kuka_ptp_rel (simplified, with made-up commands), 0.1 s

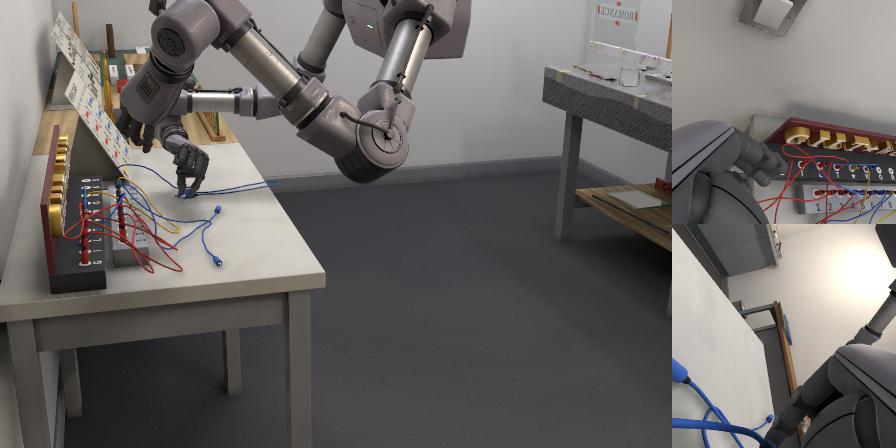R joints 12 26 80 94 -106 -135, 418 -244 72, 28 65 -70, -68 65 33, 0, tips 13 35 125, 21 57 126, 5 44 67, -12 41 60, -27 39 54. L joints 29 38 112 84 -100 69, 498 250 369, -33 -83 -46, -84 3 55, 96, tips 15 12 123, 26 -105 124, 5 -106 125, -16 -106 122, -40 -102 103. Torso joints 586. Base. Camera 580 1627 648, -25 -91 -34, -96 26 0

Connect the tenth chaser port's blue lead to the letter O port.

R: PTP_REL {A1 0.41, A2 -1.05, A3 2.13, A4 1.24, A5 0.06, A6 5.83}
R: GRIP(0.0)
